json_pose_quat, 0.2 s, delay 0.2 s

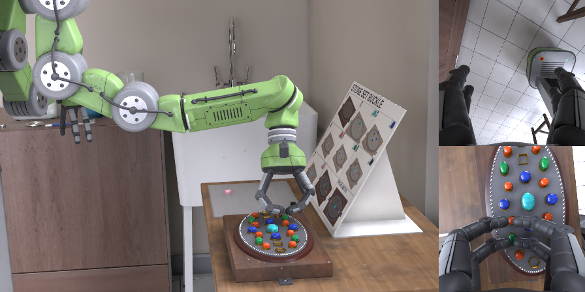R 419 -505 57, -21 -36 -91, -87 50 0, 5, tips 18 -12 130, 18 9 130, -18 10 130, -18 -9 130. L 278 426 87, 0 0 -100, 0 -100 0, 126, tips 18 74 147, 18 -74 147, -18 -74 147, -18 74 147. Base. Camera -367 -1688 541, 46 86 -23, 87 -48 -4
{"right": {"position": [0.419, -0.505, 0.057], "rotation": [0.184, 0.489, -0.846, 0.104], "gripper": 0.005, "thumb": [0.018, -0.012, 0.130], "index": [0.018, 0.009, 0.130], "middle": [-0.018, 0.010, 0.130], "ring": [-0.018, -0.009, 0.130]}, "left": {"position": [0.278, 0.426, 0.087], "rotation": [0.001, -1.000, 0.000, 0.001], "gripper": 0.126, "thumb": [0.018, 0.074, 0.147], "index": [0.018, -0.074, 0.147], "middle": [-0.018, -0.074, 0.147], "ring": [-0.018, 0.074, 0.147]}, "base": [0.000, 0.000, 0.000]}

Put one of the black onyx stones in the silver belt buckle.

{"right": {"position": [0.449, -0.432, 0.073], "rotation": [0.192, 0.437, -0.873, 0.097], "gripper": 0.021, "thumb": [0.018, -0.019, 0.131], "index": [0.018, 0.018, 0.131], "middle": [-0.018, 0.019, 0.131], "ring": [-0.018, -0.019, 0.131]}, "left": {"position": [0.277, 0.426, 0.087], "rotation": [0.000, -1.000, 0.000, 0.001]}}
